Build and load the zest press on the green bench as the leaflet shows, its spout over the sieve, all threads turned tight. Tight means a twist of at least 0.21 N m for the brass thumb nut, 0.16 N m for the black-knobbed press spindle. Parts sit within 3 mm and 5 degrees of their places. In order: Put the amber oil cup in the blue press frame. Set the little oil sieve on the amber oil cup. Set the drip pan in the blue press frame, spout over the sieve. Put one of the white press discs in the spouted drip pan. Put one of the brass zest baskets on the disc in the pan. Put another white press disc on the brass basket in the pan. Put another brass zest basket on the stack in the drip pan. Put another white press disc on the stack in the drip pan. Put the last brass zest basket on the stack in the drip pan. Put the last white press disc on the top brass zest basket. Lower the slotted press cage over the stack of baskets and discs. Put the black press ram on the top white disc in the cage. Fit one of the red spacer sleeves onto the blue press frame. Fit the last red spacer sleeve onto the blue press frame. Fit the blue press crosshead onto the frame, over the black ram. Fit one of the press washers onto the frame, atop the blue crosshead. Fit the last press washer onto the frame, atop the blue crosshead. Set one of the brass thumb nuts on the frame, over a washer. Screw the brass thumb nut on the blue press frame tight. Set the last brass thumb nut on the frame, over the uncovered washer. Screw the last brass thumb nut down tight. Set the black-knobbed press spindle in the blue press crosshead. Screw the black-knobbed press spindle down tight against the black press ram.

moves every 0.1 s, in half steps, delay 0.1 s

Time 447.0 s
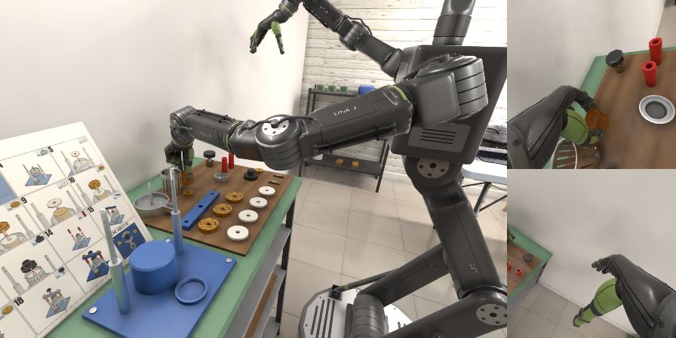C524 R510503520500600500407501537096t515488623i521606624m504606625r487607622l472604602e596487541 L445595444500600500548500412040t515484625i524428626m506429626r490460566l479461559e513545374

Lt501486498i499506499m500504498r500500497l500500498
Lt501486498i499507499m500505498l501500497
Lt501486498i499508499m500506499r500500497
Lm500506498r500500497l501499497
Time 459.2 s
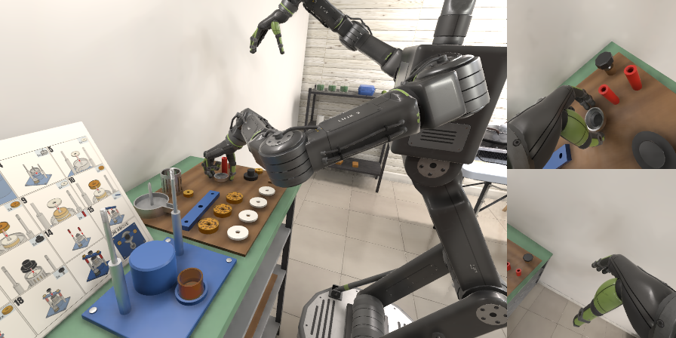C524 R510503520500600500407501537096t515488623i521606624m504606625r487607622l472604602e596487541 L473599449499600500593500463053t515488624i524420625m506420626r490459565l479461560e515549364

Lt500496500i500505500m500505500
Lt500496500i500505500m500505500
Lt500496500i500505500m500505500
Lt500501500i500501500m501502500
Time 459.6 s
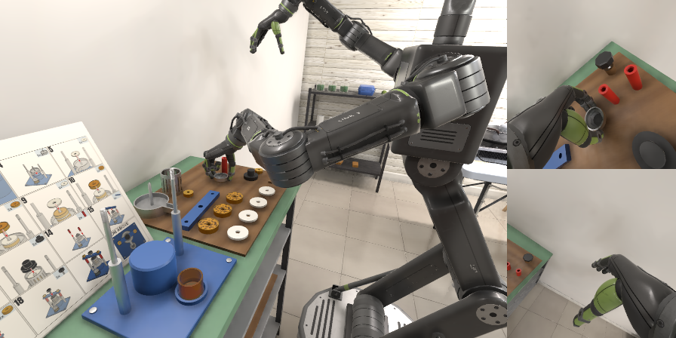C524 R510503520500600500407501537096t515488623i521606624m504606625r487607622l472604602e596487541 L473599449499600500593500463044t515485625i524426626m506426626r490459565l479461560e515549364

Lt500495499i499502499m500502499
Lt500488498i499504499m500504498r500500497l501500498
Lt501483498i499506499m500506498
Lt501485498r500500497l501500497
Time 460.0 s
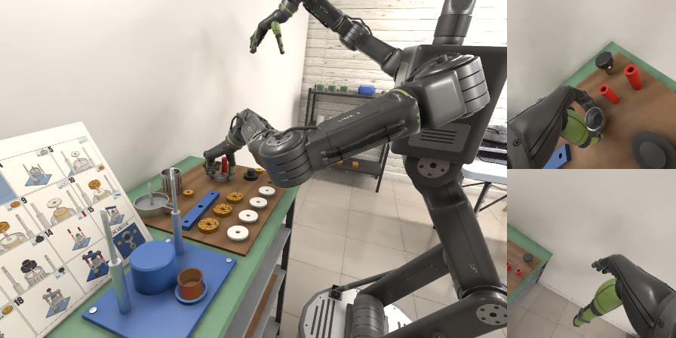C524 R510503520500600500407501537096t515488623i521606624m504606625r487607622l472604602e596487541 L473599449499600500593500463042t515483624i524426625m506426625r490459563l479461558e515549364

Li499508499m500508498r500500497l501500497
hold
Lr500500497l500500498
L501494498r500500497l500500498
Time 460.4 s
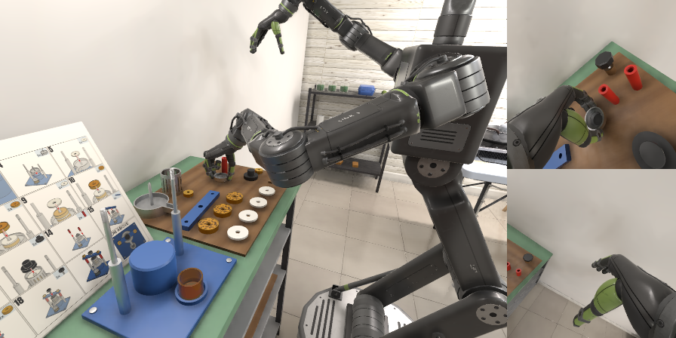C524 R510503520500600500407501537096t515488623i521606624m504606625r487607622l472604602e596487541 L473599449499600500593500463041t515483624i523426625m506427625r490459560l479461555e515549364

L501474494500498500500e492484498
L505452484500496500500r499499497l500499498
L512456449500488500500
L519470413501478498500
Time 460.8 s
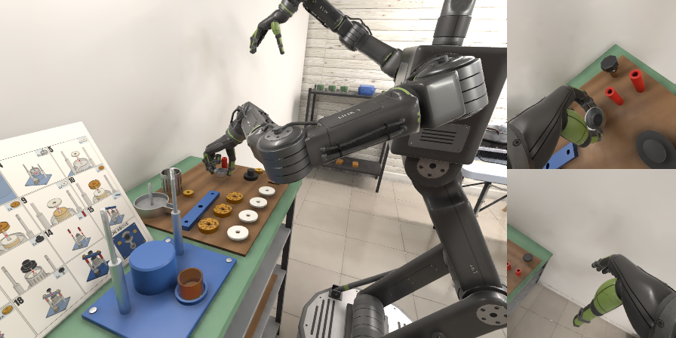C524 R510503521500600500407501537096t515488623i521606624m504606625r487607622l472604602e596487541 L473593446499600500594501465041t515483624i523426625m506427625r490459557l479460553e514547363

L523482395501472498500i500508499r500499499l500499499
L524490393500472500500
L525492391500472500500e524484419
L525492394499472497500
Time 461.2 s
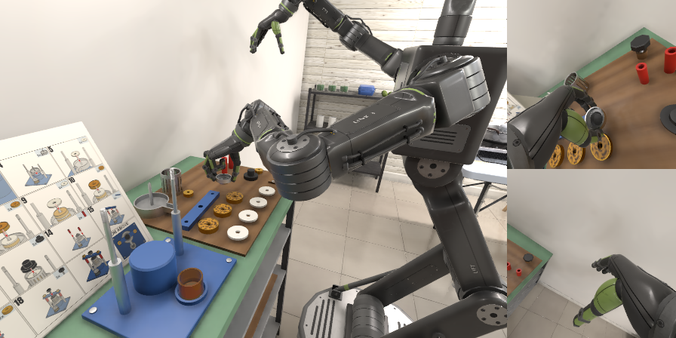C524 R510503520500600500407500536096t515488623i521606624m504606625r487607622l472604602e596487541 L479590421499600501599501487041t515483624i524426626m506427625r490458556l478459551e519544342

L524490393499472497500
L521490394500472500500
L515490393500472500500
L510490392499472497500
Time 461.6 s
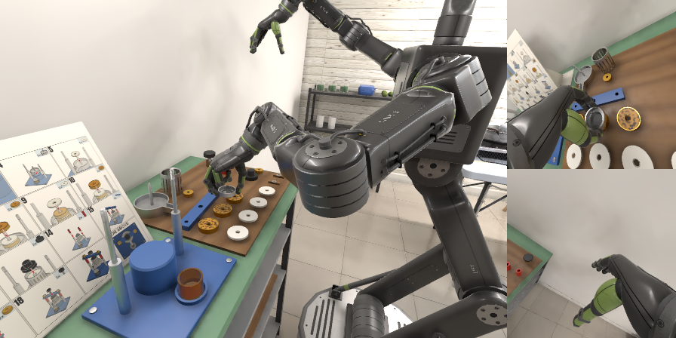C524 R510503520500600500407501537096t515488623i521606624m504606625r487607622l472604602e596487541 L483588398499600501600500508041t515483624i524426626m506427625r490458556l478459551e528540325

L503490393499472497500
L496490393500472500500t501485497m500504499r500499499l500499499
L493490394500472500500
L488488395500472500500
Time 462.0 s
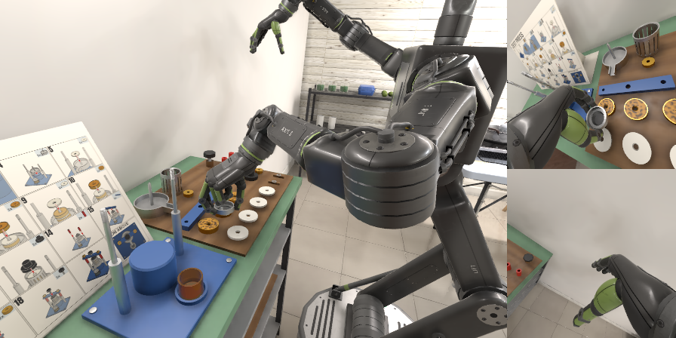C524 R510503520500600500407501537096t515488623i521606624m504606625r487607622l472604602e596487541 L482586374500600502596500529039t515482624i525426626m506429625r490457556l478458551e539532311

L482488397500472500500
L476486395498472499500
L475488397498472499500t502487498i498510498
L474488399500472500500
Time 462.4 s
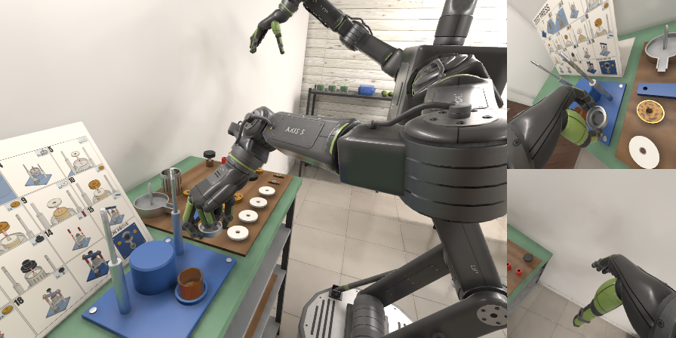C524 R510503520500600500407500537096t515488623i521606624m504606625r487607622l472604602e596487541 L477584352500600502587499549039t515482624i525426626m506429625r490457555l478458551e547524304

L477490410500476500500
L480496423499480502500
L489508452499486502500
L496518479
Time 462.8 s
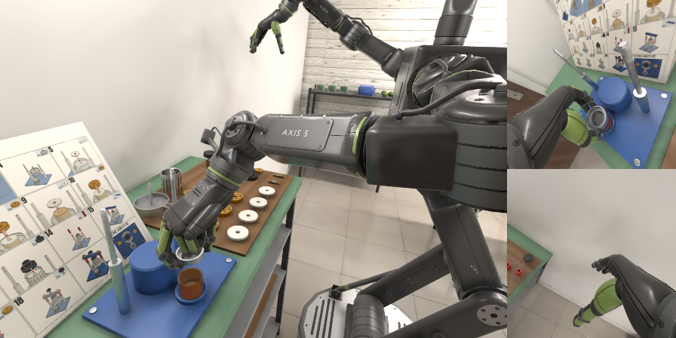C524 R510503520500600500407501537096t515488623i521606624m504606625r487607622l472604602e596487541 L472584336500600502579499561040t515482624i524426626m506429625r490457555l478458551e551521302

L500512496
L503502499
hold
hold
hold
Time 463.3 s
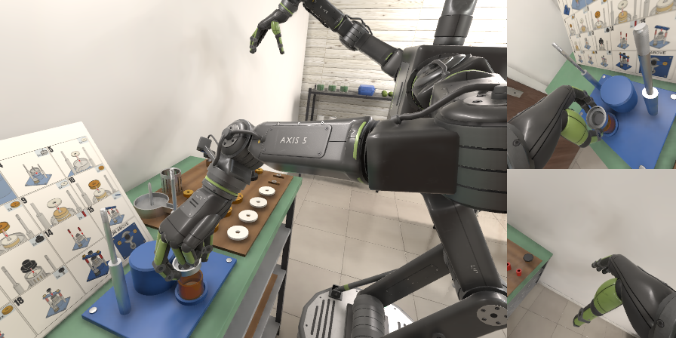C524 R510503520500600500407501537096t515488623i521606624m504606625r487607622l472604602e596487541 L472586334500600502579499562040t515482624i524426626m506429625r490457555l478458551e551521302

hold
L502496504
hold
L502496504
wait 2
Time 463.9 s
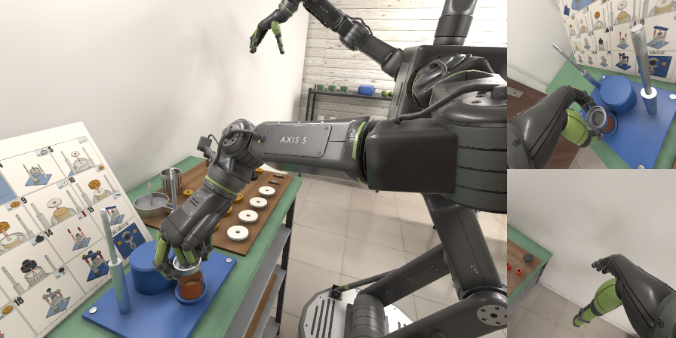C524 R510503520500600500407501537096t515488623i521606624m504606625r487607622l472604602e596487541 L472586335500600502579499562040t515482624i524426626m506429625r490457555l478458551e551521302

hold
L505508499502498501500
L510518494501498503500
L509520493
L505516499
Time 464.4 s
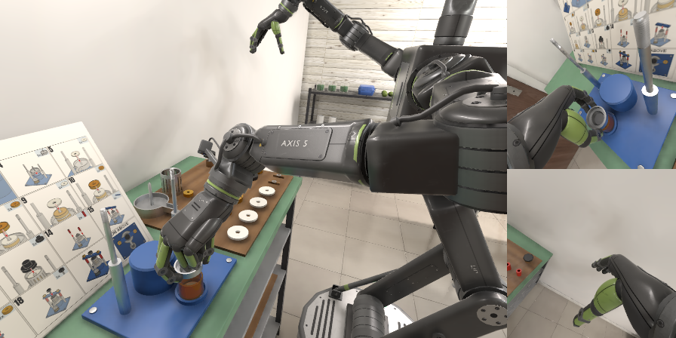C524 R510503520500600500407501537096t515488623i521606624m504606625r487607622l472604602e596487541 L473588334499600502578499562040t515482624i524426626m506429625r490457555l478458551e551521301

L502514501
L502512501
hold
hold
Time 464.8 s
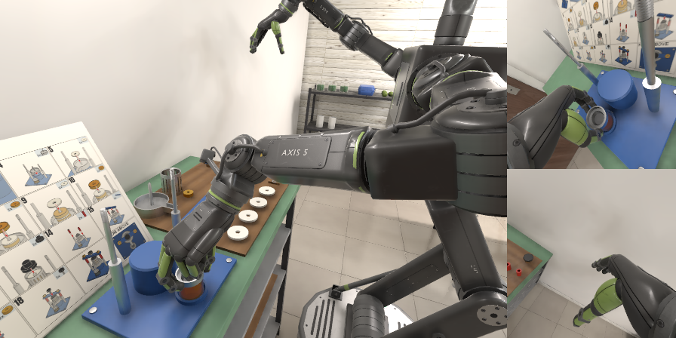C524 R510503520500600500407501537096t515488623i521606624m504606625r487607622l472604602e596487541 L473592334499600502578500562040t515482624i524426626m506429625r490457555l478458551e551522302

hold
Lt501493499i499505499m500502500
Lt500501500i500501500m500501500
Lt500502500i500498500m500498500
Lt500504500i500496500m500495500
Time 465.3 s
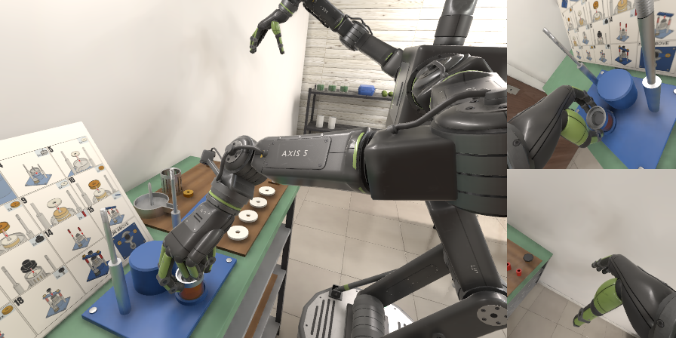C524 R510503520500600500407501537096t515488623i521606624m504606625r487607622l472604602e596487541 L473592334499600502578500562042t515484624i524425626m506429625r490457555l478458551e551522302

Lt500507500i500491500m500488500r500501502l500501501
Lr500502506l501502505
Lt500503500i500496500r500501504l500501504
Lr500501503l501502504
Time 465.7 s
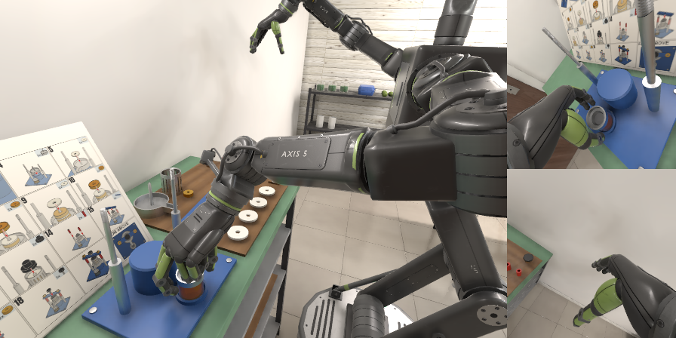C524 R510503520500600500407501537096t515488623i521606624m504606625r487607622l472604602e596487541 L473592334499600502578500562058t515490624i524417626m506417625r490459560l478460554e551522302

Lt500499500r500501505l501501504
Ll501501504
Lr500500504
hold
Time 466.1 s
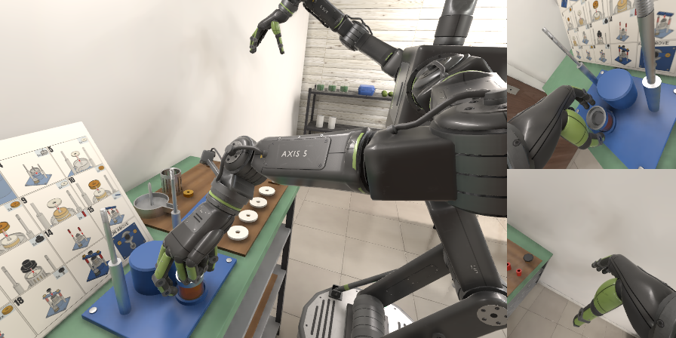C524 R510503520500600500407501537096t515488623i521606624m504606625r487607622l472604602e596487541 L473592334499600502578500562058t515490624i524417626m506417625r490460565l479461559e551522302

Ll500500501
L503484502t500512500i499488500m500488500
L502458501t500523499i499478499m500477501
L500428504t500520499m500480500
L497406510500502500500t500511498i500490498
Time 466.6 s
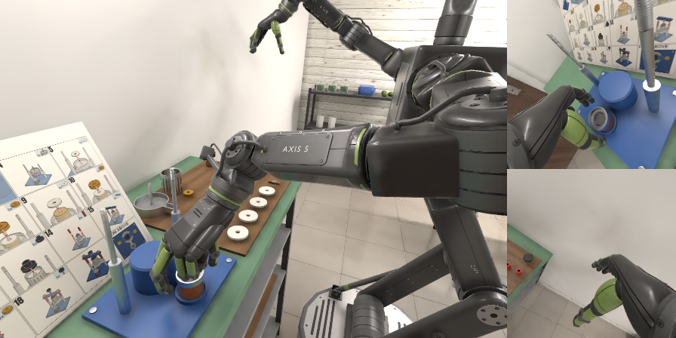C524 R509503520500600500407501537096t515488623i521606624m504606625r487607622l472604602e596487541 L473587334499600502578500563092t515506624i524399626m506400626r490460566l479461560e552520301

L489398523500506500500m500497499
L476406544500508500500
L464426565500512500500e443526534
L452450581498514499500e428528548
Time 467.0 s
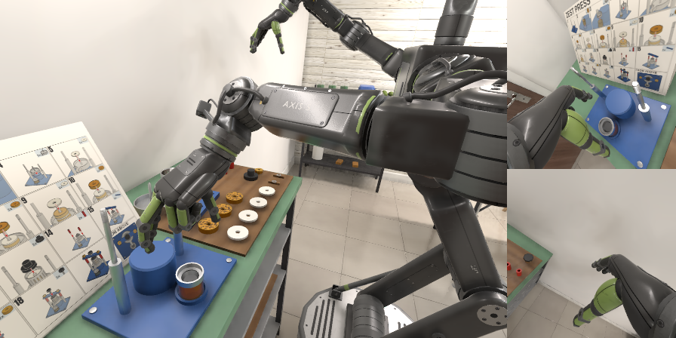C524 R510503520500600500407500537096t515488623i521606624m504606625r487607622l472604602e596487541 L469566341498600503581500559096t515512623i523397625m506394625r490460566l479461560e546522304

L446470591498516499500
L446486596498518499500
L446492596499518502500
L447492594499516502500
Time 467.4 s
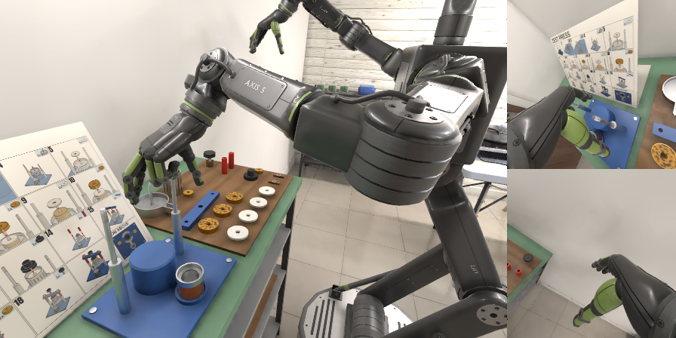C524 R509503520501600500407501537096t515488623i521606624m504606625r487607622l472604602e596487541 L458561358500600502587499550096t515512623i523397625m506394625r490460566l479461560e533527315

L448492592499516502500
L446492596499518502500
L444496595499518502500
L445500593499516502500
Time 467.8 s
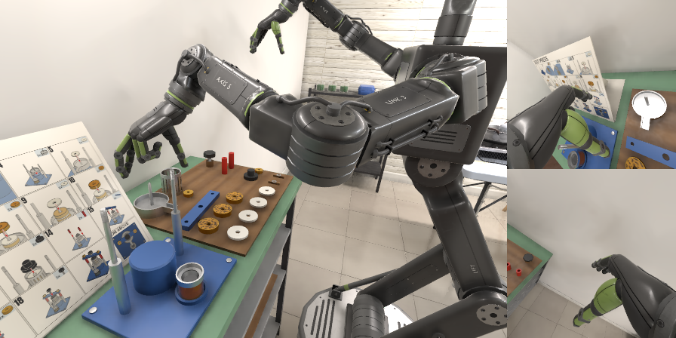C524 R510503520500600500407500537096t515488623i521606624m504606625r487607622l472604602e596487541 L444560381500600501593500537096t515512623i523397625m506394625r490460566l479461560e517530337

L449512586499516502500e465496584
L457532577500514500500
L466550557502510501500
L479566536501506503500
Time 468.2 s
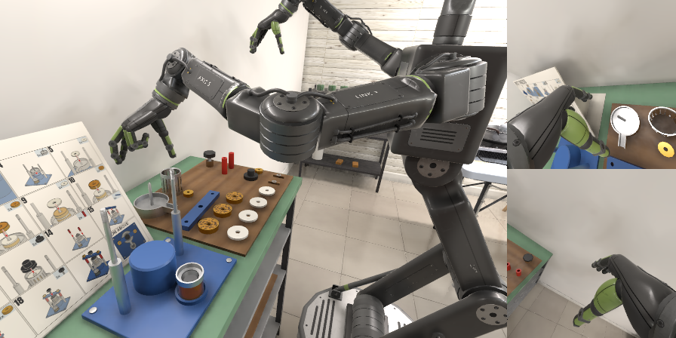C524 R510503520500600500407500537096t515488623i521606624m504606625r487607622l472604602e596487541 L433565399501600500597499526096t515512623i523397625m506394625r490460566l479461560e511531353

L491564516501504503500
L500550504
L500526500
L503510499
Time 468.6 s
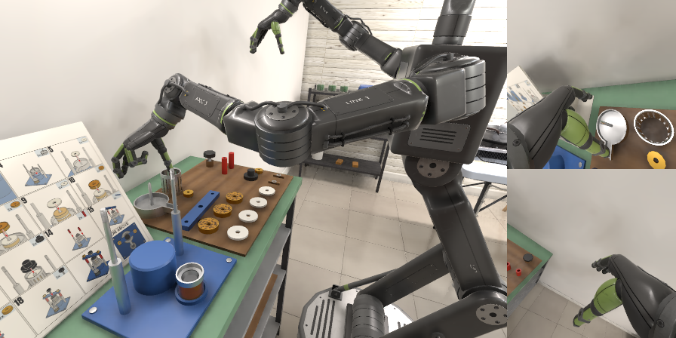C524 R510503520500600500407501537096t515488623i521606624m504606625r487607622l472604602e596487541 L431577403500600500597500523096t515512623i523397625m506394625r490460566l479461560e512536356

hold
hold
hold
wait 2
L502498497
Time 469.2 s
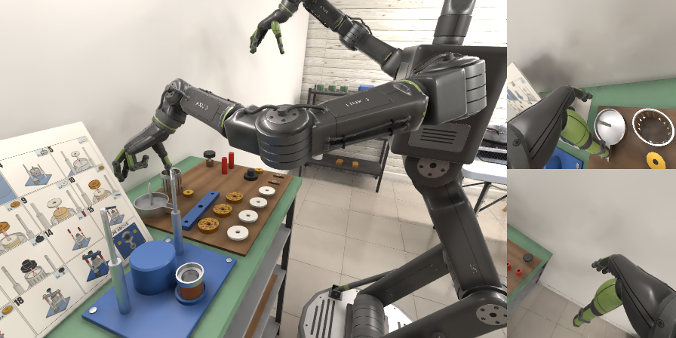C524 R510503520500600500407501537096t515488623i521606624m504606625r487607622l472604602e596487541 L431578403500600500597500523096t515512623i523396625m506394625r490460566l479461560e512536356

hold
hold
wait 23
L503514499
L503534499
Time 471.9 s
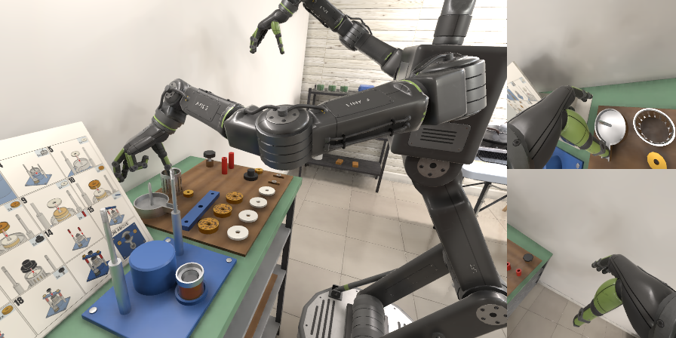C524 R510503520500600500407501537096t515488623i521606624m504606625r487607622l472604602e596487541 L431578402500600500597500523096t515512623i523396625m506394625r490460566l479461560e512536355

L504552498
L504560498
L504558498
L504550498
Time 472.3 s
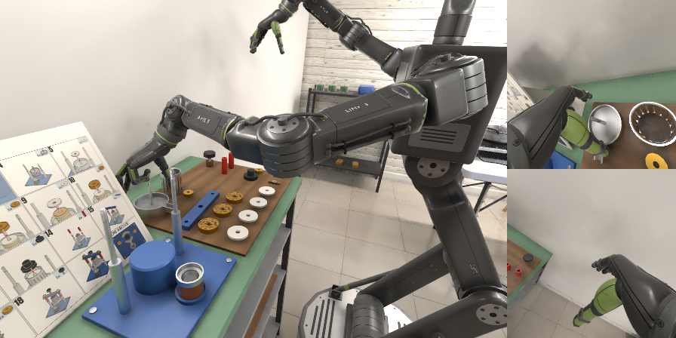C524 R510503520500600500407500537096t515488623i521606624m504606625r487607622l472604602e596487541 L431588402500600500597500523096t515512623i523396625m506394625r490460566l479461560e513541356

L503536499499500502500e498508511
L503522499
L501506498
hold
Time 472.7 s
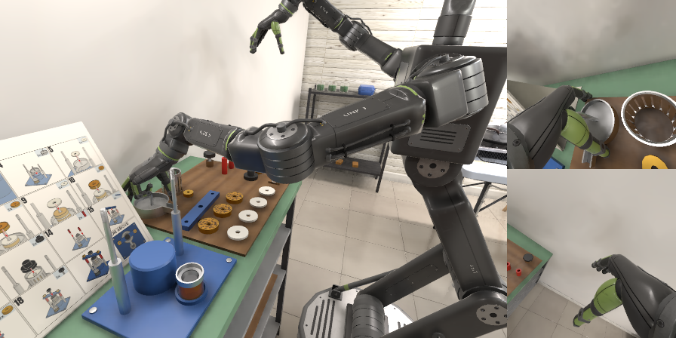C524 R510503520500600500407501537096t515488623i521606624m504606625r487607622l472604602e596487541 L431597402500600500597500523096t515512623i523396625m506394625r490460566l479461560e514543357

L503498499
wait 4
Lt500490501i500505500m500506500
hold
Lt500491501i500503500m500506500
